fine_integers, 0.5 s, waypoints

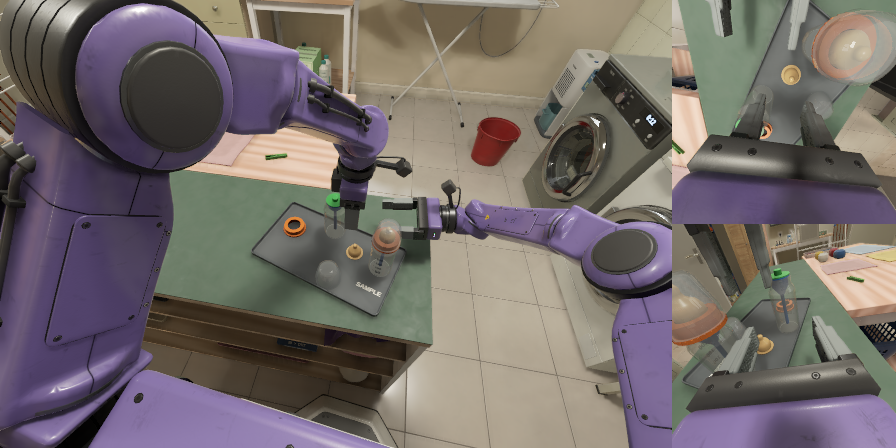R 573 10 87, -11 98 -14, 99 11 0, 75. L 519 84 140, 0 0 -100, -100 -10 0, 50. Base. Camera 122 18 619, 59 16 -79, 25 -97 0
57288,989,8738,-12215,-13671,-10590,7528,51902,8388,13957,-23218,21102,20,4966,0,0,0

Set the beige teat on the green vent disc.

57340,1028,8685,-12226,-13670,-10585,7528,50663,7159,7399,-24060,20212,-42,4966,6,0,-1
